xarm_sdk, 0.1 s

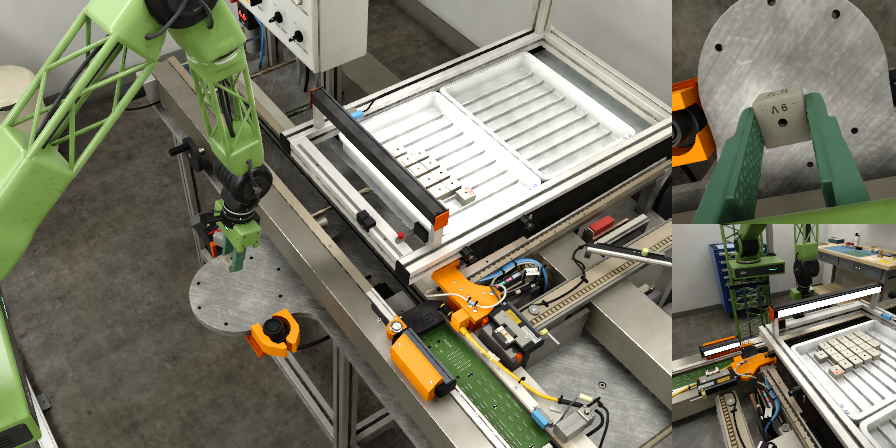R 619 139 97, -21 -2 -98, -11 99 0, 31. Base. Camera 344 -884 1380, 30 59 -74, 89 -45 0
arm.set_servo_cartesian([619.5, 139.3, 97.4, -179.9, -12.0, -173.9])
arm.set_gripper_position(252)
base.move(0.0, 0.0, 0.0)

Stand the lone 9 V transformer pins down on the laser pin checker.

arm.set_servo_cartesian([626.5, 126.7, 102.4, -179.9, -11.8, -173.9])
arm.set_gripper_position(177)
